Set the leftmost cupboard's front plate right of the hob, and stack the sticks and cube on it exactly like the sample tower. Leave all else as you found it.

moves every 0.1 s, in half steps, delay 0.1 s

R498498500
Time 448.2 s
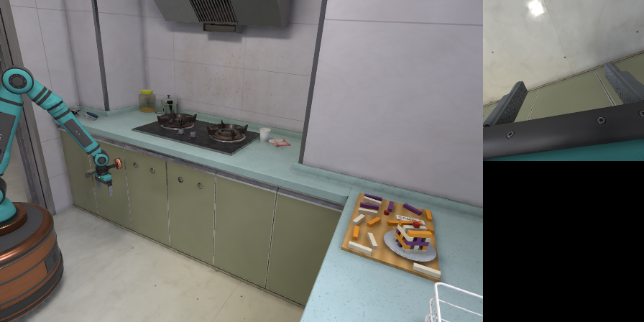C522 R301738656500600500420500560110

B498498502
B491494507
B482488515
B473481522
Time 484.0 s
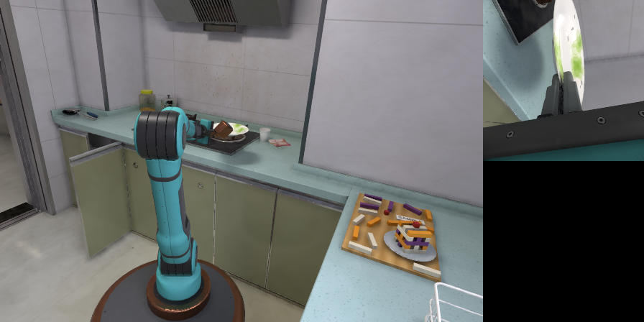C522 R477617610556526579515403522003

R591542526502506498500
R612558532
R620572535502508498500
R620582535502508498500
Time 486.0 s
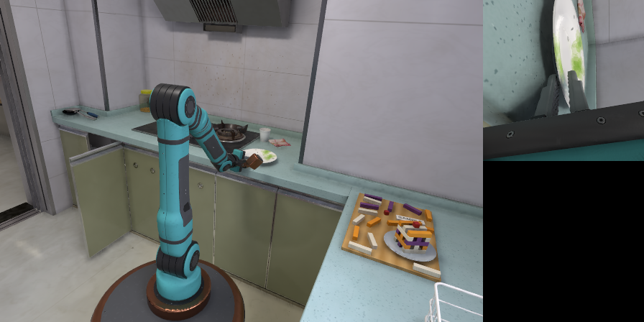C522 R517657623563526574517403520014

R495494493
R487490483
R477484472500500500540
R465470455498496500540
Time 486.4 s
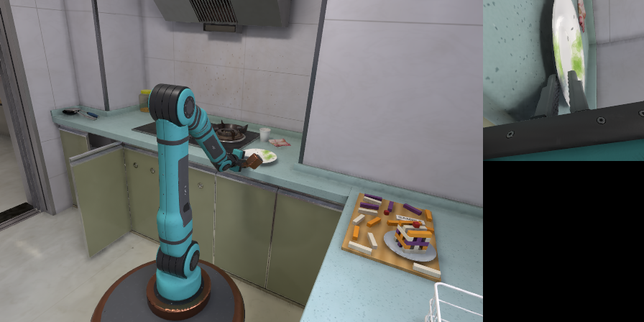C522 R516657622562526574517403520024

R456460438494490499540
R455438419486480498540
R462412404476472496540
R482384393467470492500
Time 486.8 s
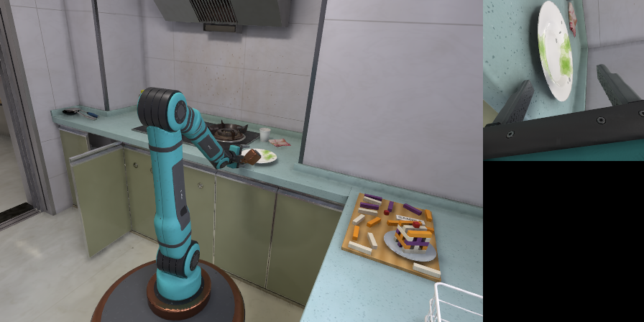C522 R511647615559524577513403520100

R507358392468472486500
R517380414474480487500
R517420440481488491500
R512458468489494494500
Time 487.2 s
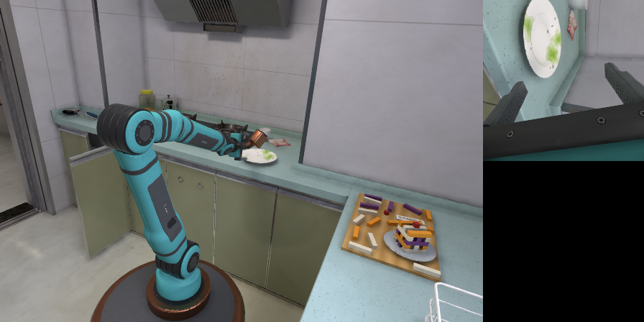C522 R511627598548535580502408539110

R509474481494496497500
R509480483496498497500
R509480481496498497500
R509482481494500497500
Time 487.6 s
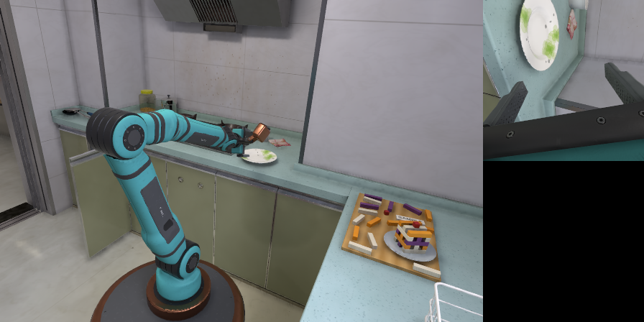C522 R513623595548536580500409541110

R509480483494500497500
R509480483494502497500
R509480483494502497500
R507480483494502497500
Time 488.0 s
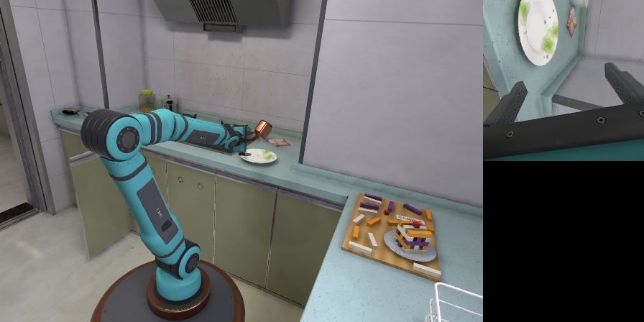C522 R514620593548538580498410544110

R507480483492502497500
R507480481494500497500
R509480481494500497500
R509480481494500497500
